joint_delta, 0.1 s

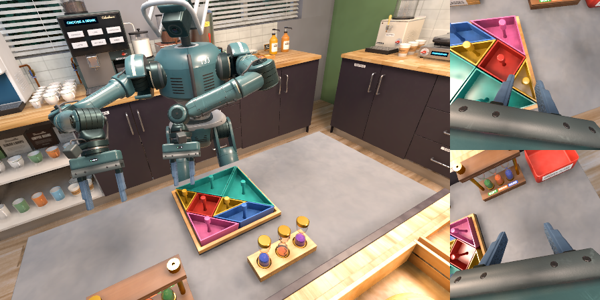R joints 72 49 -62 92 -118 78 33, 607 -276 157, 52 5 -85, 9 -100 0, 70. L joints 97 2 -106 91 -118 70 88, 507 -86 93, 54 -9 -84, -17 -99 0, 40. Torso joints 360. Base. Camera 1091 -29 561, -83 12 -54, 19 98 -8

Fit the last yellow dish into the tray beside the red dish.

R500500500501500500500500 L541543527591525543523528 B500500500
